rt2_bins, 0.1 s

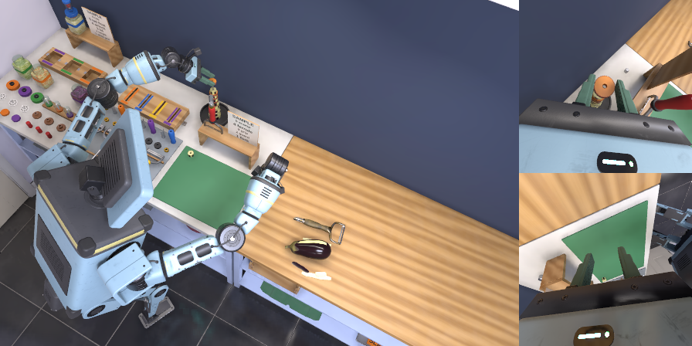R 611 -204 180, -26 26 -93, -94 -30 18, 44. L 768 287 273, 61 -45 -65, -59 -81 1, 36. Base. Camera 100 -737 1612, 35 34 -87, 77 -64 5

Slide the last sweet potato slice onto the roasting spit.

0 128 128 128 128 128 128 153 128 128 128 128 128 128 184 128 128 128
